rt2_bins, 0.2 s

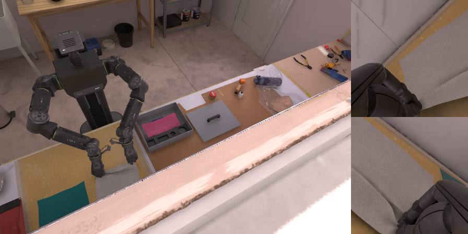R 656 -112 15, 3 3 -100, 95 -31 2, 0, tips 13 30 106, 18 39 105, 3 39 106, -10 38 102, -23 39 92. L 679 50 62, 1 -4 -100, -100 9 -1, 0, tips 13 -37 104, 18 -40 105, 6 -44 107, -11 -38 103, -23 -39 92. Base. Camera 1183 -21 1248, -46 33 -83, 49 87 7

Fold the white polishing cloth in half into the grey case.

0 129 128 135 128 128 128 255 128 128 128 128 128 128 128 128 128 128 128 128 128 128 128 128 128 128 128 128 128 255 128 128 128 128 128 128 128 128 128 128 128 128 128 128 128 128 128 128
